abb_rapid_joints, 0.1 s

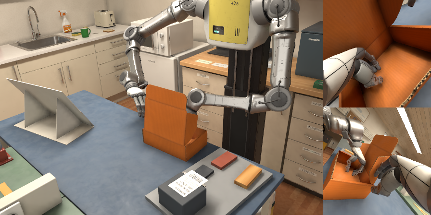R joints 31 60 -72 101 15 14 35, 562 -160 965, 25 50 -83, 38 74 56, 31, tips 15 27 135, 24 73 135, 6 75 136, -11 75 131. L joints 21 18 -58 98 -1 -70 54, 542 18 858, -2 1 -100, -97 25 2, 21, tips 15 -32 134, 24 -68 135, 7 -69 135, -11 -68 131. Torso joints 899. Base. Camera 1350 741 1592, -63 -63 -45, -68 73 -6
T_ROB_R: MoveAbsJ [31.0,60.2,-72.2,100.9,15.4,14.1,35.2], vmax, fine, tool0;
T_ROB_R: g_MoveTo 31.0;
T_ROB_R: Set_thumb [14.6,26.5,134.7];
T_ROB_R: Set_index [23.9,72.5,135.1];
T_ROB_R: Set_middle [6.2,75.0,135.6];
T_ROB_R: Set_ring [-11.5,75.2,131.0];
T_ROB_L: MoveAbsJ [21.1,18.2,-57.9,98.1,-1.1,-69.6,53.7], vmax, fine, tool0;
T_ROB_L: g_MoveTo 20.9;
T_ROB_L: Set_thumb [15.5,-31.8,134.1];
T_ROB_L: Set_index [24.5,-68.3,134.8];
T_ROB_L: Set_middle [6.6,-69.4,135.0];
T_ROB_L: Set_ring [-11.0,-68.1,130.5];
Set_torso [899.2];
Set_base [0.0,0.0,0.0];

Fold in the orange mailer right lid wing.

T_ROB_R: MoveAbsJ [24.8,55.5,-65.6,100.7,15.5,14.8,31.1], vmax, fine, tool0;
T_ROB_R: g_MoveTo 32.0;
T_ROB_R: Set_thumb [14.4,26.6,134.7];
T_ROB_R: Set_index [24.9,75.5,135.1];
T_ROB_L: MoveAbsJ [21.2,18.2,-58.0,96.9,-0.2,-69.2,53.5], vmax, fine, tool0;
T_ROB_L: g_MoveTo 23.6;
T_ROB_L: Set_thumb [15.6,-31.4,134.2];
T_ROB_L: Set_index [25.5,-72.1,136.7];
T_ROB_L: Set_middle [6.5,-70.2,135.9];
T_ROB_L: Set_ring [-12.0,-75.1,132.5];
